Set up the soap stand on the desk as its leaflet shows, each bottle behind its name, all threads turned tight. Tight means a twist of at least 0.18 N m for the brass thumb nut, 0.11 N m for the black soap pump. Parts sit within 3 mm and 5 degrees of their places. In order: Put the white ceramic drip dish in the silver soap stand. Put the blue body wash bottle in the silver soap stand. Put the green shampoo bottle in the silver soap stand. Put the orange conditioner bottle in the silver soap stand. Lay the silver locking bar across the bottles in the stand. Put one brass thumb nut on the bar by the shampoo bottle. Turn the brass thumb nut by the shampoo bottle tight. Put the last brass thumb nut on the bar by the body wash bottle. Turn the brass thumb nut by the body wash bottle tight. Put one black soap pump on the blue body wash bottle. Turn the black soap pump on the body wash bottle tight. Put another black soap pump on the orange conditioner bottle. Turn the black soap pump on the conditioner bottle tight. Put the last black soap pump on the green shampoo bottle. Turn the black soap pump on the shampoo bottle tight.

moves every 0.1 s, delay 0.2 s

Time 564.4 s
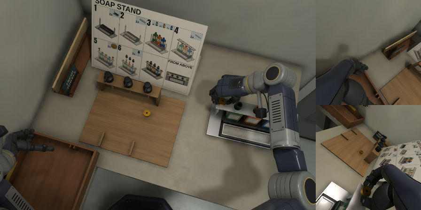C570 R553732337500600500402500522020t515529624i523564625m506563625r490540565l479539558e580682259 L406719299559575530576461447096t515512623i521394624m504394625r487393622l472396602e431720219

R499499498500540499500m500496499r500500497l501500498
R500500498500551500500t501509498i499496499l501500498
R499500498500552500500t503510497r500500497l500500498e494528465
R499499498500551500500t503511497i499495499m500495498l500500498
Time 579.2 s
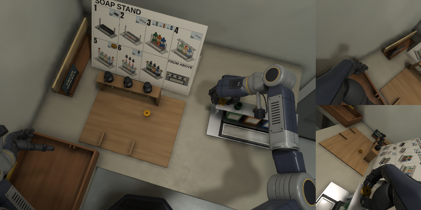C570 R553733337500600500402500522022t515527625i524565626m506564625r490540566l478539559e580683259 L406720299559575530576461447096t515512623i521394624m504394625r487393622l472396602e431720219

Rt501507498i499497499m500497498r500500498l501500499
Rt502512496i499495498m500495497r500500497l501500497
R499499499m500494498
R499499499500515500500t501512497i499493498m500494498r500500497l501500497e506505486
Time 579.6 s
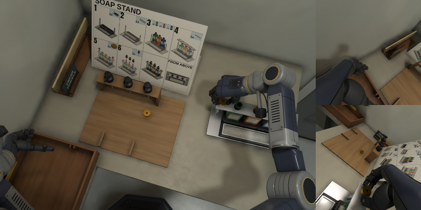C570 R553733337500600500402500522020t515529624i524564625m506564625r490540564l479539558e580683259 L406719299559575530576461447096t515512623i521394624m504394625r487393622l472396602e431720219

R499499498500537500500r500500497
R500499498500548500500l500500498
R499500498501550500500i499494499r500500497l500500498e496527464
R499500499501550499500e488528471
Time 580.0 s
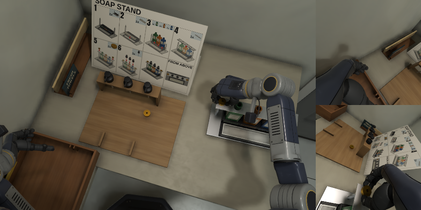C570 R554733337500600499422501563019t514530624i524564625m506563625r491540561l479540555e582689248 L406719299559575530576461447096t515512623i521394624m504394625r487393622l472396602e431720219

R499499499500549500500t503511497r499500497l500501498
R499499499500549500500
R499500499500551499500
R499499500500552499500t504511497r500501499l500501499
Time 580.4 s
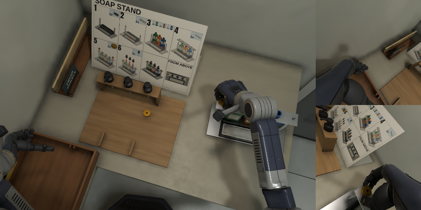C570 R553733337499600499486501599019t514530624i524564625m507563625r490540558l479540553e576700238 L406719299559575530576461447096t515512623i521394624m504394625r487393622l472396602e431720219

R499499500500553499500
R499500500500554499500e479502532
R499500500500554499500t503512497r500501499l500501499
R499499500499554499500
